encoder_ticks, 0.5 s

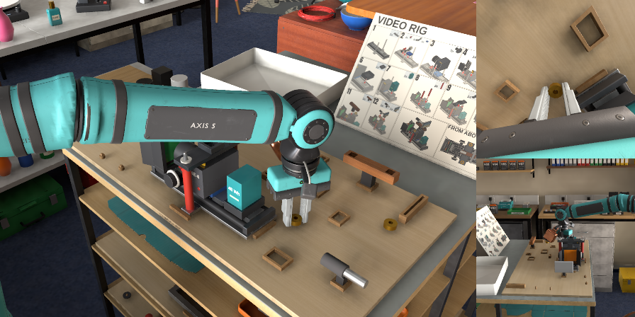R joints 41 2 102 0 75 -86, 528 -399 32, 0 1 -100, -71 70 0, 25. Base. Camera -151 -637 665, 73 39 -57, 47 -88 -1
2510,2075,3211,2051,2906,1070,25,0,0,2048

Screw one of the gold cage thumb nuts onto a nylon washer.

2469,2052,3102,2050,3040,865,1,0,0,2048
